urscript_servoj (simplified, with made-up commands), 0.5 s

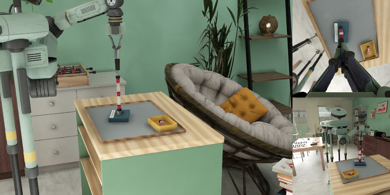R joints -68 121 59 105 50 107 -108, 594 13 321, 0 0 -100, 83 -56 0, 0. Torso joints 617. Base. Camera -270 -1560 615, 52 81 -27, 83 -55 -2
servoj([-1.1820, 2.1167, 1.0228, 1.8337, 0.8709, 1.8684, -1.8924])
rq_move(255)
set_torso([0.617])
set_base([0.000, 0.000, 0.0000])

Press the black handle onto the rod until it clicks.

servoj([-1.1839, 2.1016, 1.0423, 1.8610, 0.8860, 1.8444, -1.8965])
